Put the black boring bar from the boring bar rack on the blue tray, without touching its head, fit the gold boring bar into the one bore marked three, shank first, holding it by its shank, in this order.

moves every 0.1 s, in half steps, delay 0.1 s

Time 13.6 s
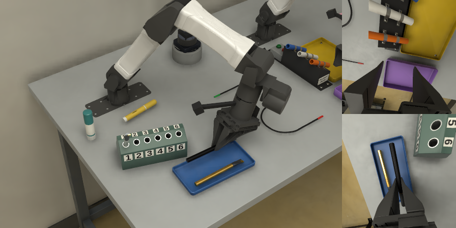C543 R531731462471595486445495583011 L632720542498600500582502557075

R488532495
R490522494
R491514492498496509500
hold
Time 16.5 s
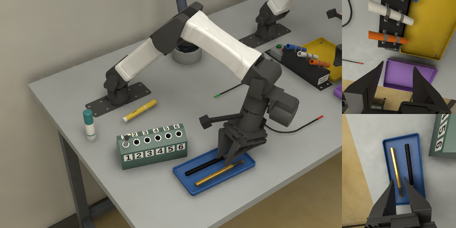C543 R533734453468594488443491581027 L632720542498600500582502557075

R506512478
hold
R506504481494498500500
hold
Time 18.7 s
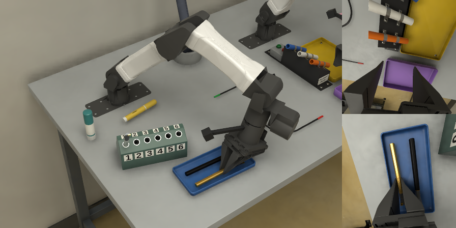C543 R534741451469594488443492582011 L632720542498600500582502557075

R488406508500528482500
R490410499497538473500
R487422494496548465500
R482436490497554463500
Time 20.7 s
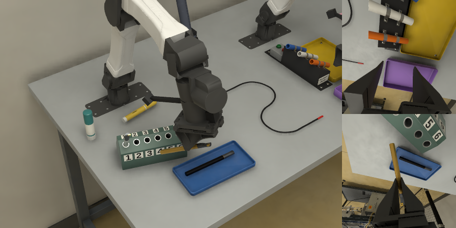C543 R511714449519597488544502590011 L632720542498600500582502557075

R463450491482558471500
R460450489480560474500
R458452485478560476500
R456454483476562479500
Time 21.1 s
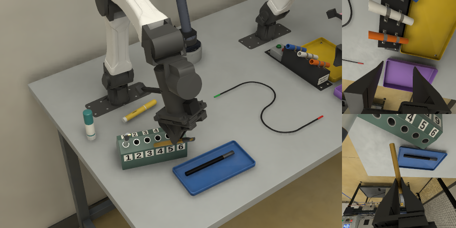C543 R504709448524594477565502576011 L632720542498600500582502557075

R458456482475562481500
R455462482473564485500
R455466485474564488500
R456468486474560490500
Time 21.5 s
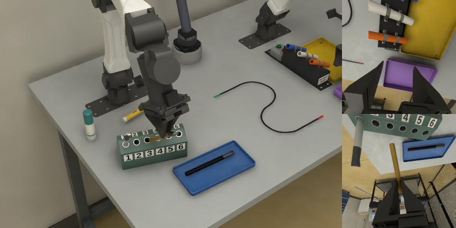C543 R498705448523590464583502556011 L632720542498600500582502557075

R461472487473556492500
R469478489474548493500
R477486493477538493500
R487500499481526494500
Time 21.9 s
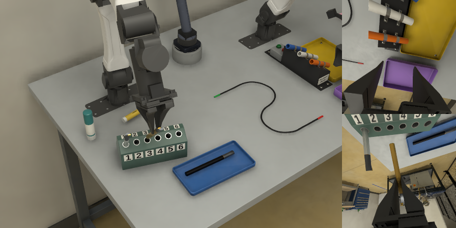C543 R493703449516587452593503537011 L632720542498600500582502557075

R493512505484514497500
R496516507489508498500
R498512506
R500504500491502498500
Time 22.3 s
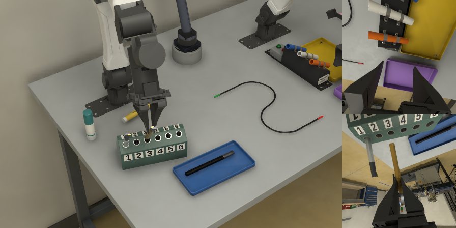C543 R491706451512586450595504530011 L632720542498600500582502557075

R501496496
R502492494
hold
hold
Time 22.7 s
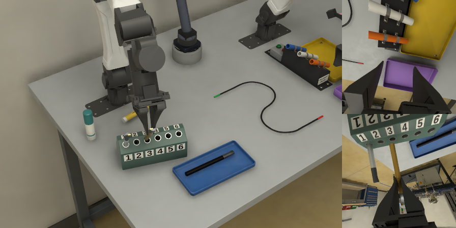C543 R491707452512586450595504530011 L632720542498600500582502557075

hold
hold
R504490493491502498500
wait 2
R508490497491500495500
R513490501489500491500
R511490502
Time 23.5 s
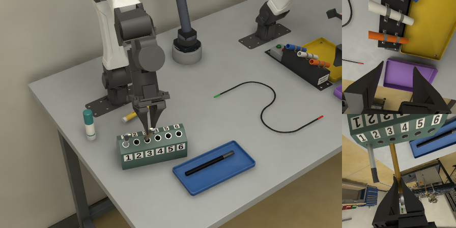C543 R491707452513585450595504530011 L632720542498600500582502557075

R506492502488502495500
R506494500490502496500
R504498495
R504500495
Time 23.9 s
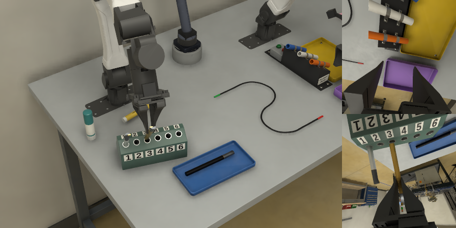C543 R491708453513585449595503531011 L632720542498600500582502557075

R502500494
R504498493
R505498491
R504502490491502498500
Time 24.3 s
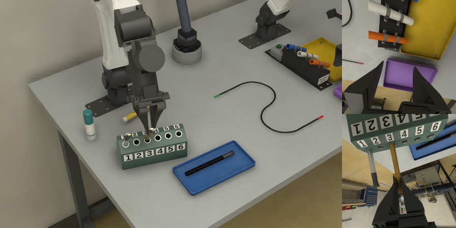C543 R491710454513585449595503531011 L632720542498600500582502557075

R504508490
R504502493490502496500
R501496496485502495500
R501488496478502494500
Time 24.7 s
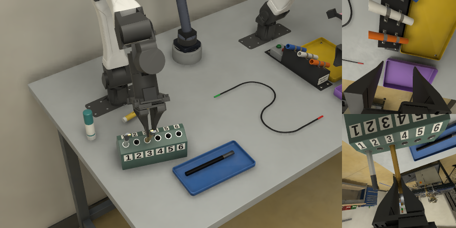C543 R491712454513585450595503530011 L632720542498600500582502557075

R500480497474502493500
R498480499473502492500
R499482502474502493500
R499490504
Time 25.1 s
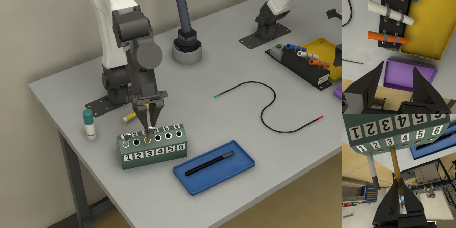C543 R490711455515581443595503530011 L632720542498600500582502557075

R499498507
R498500506489502498500
R499502504
hold
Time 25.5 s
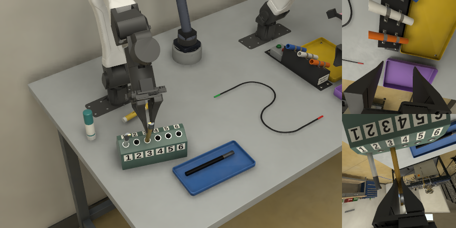C543 R490711456516578439595503530011 L632720542498600500582502557075

hold
R500504500494502498500
R500512500493502496500
R499524504
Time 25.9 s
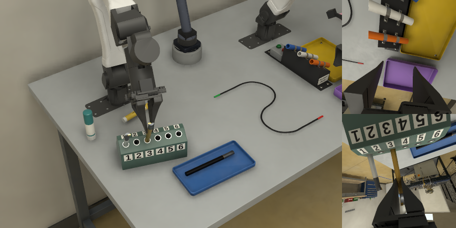C543 R490712457516578439595503530011 L632720542498600500582502557075

R498532506
R496536510
R498538511491502498500
R498532511491502498500
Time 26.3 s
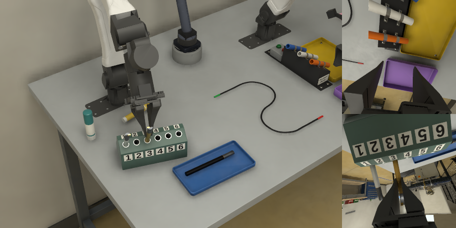C543 R489719460516579440595503530011 L632720542498600500582502557075

R501522508493502499500
R502510501
R503500497
hold
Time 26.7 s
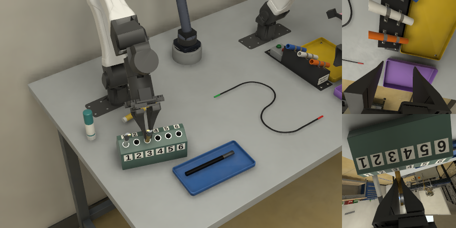C543 R488722462516578440595503530011 L632720542498600500582502557075

hold
R503500497496502499519
hold
hold
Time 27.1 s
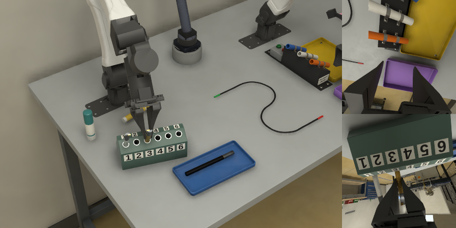C543 R489722462516578440595503530030 L632720542498600500582502557075

hold
R495494509499504502500
R488480529505504504500
R481462550509504505500
R471446570512504508500
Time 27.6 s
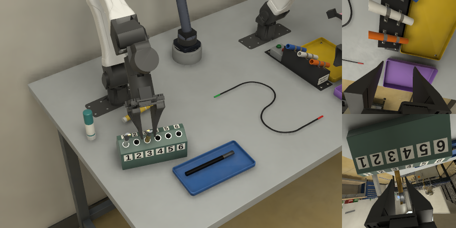C543 R488721464516579440595504530030 L632720542498600500582502557075

R470424572510504506515
R472408566506504505500
R474406557505504504512
R478414547502504504500
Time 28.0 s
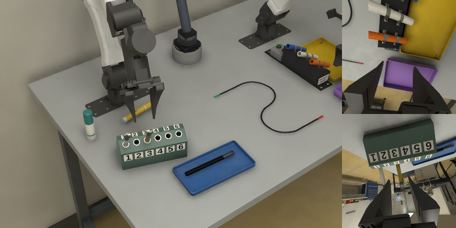C543 R486709471516579441595504530055 L632720542498600500582502557075

R484426534500502503505
R490440521497502500500
R495454512497502500500
R496468507
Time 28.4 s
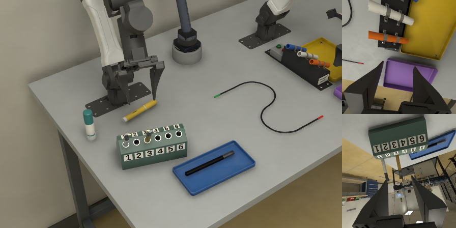C543 R485700474516578440595504530060 L632720542498600500582502557075

hold
hold
hold
hold
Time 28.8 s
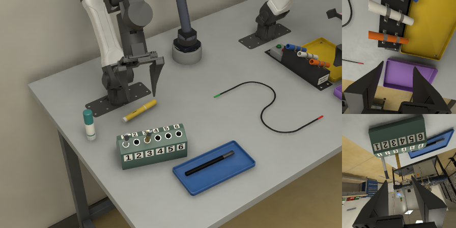C543 R485699474516578440595504530060 L632720542498600500582502557075

hold
hold
hold
hold
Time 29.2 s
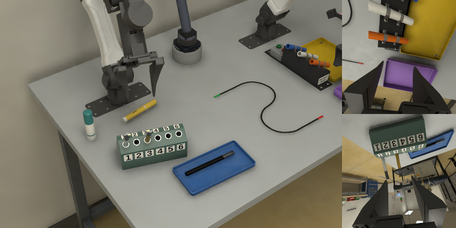C543 R485699475516578440595504530060 L632720542498600500582502557075

hold
hold
hold
hold
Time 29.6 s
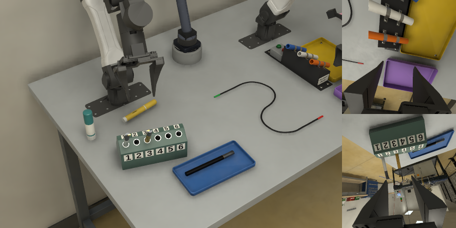C543 R485699475516578440595504530060 L632720542498600500582502557075

done
